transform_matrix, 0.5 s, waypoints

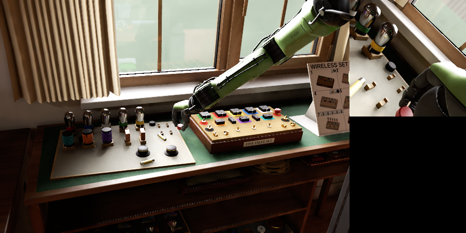R 281 -597 42, -4 -22 -98, 30 -93 20, 18, tips 15 30 124, 25 63 126, 7 63 125, -10 42 56. Base. Camera 652 376 569, -30 -85 -43, -95 32 3
matrix: 0.954 0.299 -0.038 0.281 0.284 -0.934 -0.217 -0.597 -0.100 0.196 -0.975 0.042; gripper: 0.018; thumb: 0.015 0.030 0.124; index: 0.025 0.063 0.126; middle: 0.007 0.063 0.125; ring: -0.010 0.042 0.056
base: 0.000 0.000 0.000

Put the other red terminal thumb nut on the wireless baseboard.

matrix: 0.954 0.296 -0.039 0.281 0.281 -0.935 -0.217 -0.596 -0.101 0.196 -0.975 0.160; gripper: 0.004; thumb: 0.017 0.044 0.120; index: 0.023 0.055 0.123; middle: 0.006 0.057 0.123; ring: -0.010 0.043 0.056
